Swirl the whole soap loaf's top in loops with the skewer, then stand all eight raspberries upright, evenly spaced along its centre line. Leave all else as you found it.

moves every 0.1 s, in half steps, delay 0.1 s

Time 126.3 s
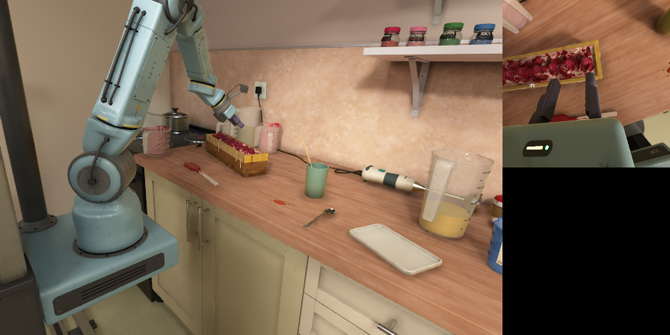C519 R493544499564568536550500413041e452464414

hold
hold
hold
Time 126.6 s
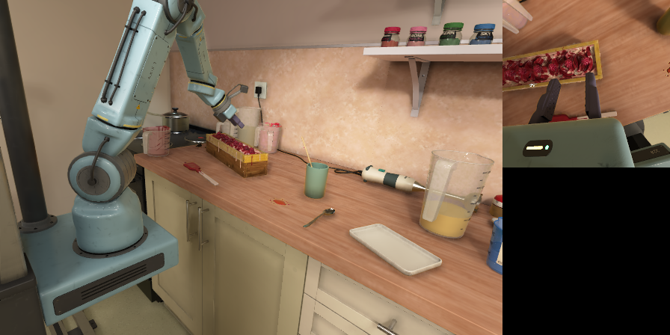C519 R493544499564568536550500413041e452464414

done
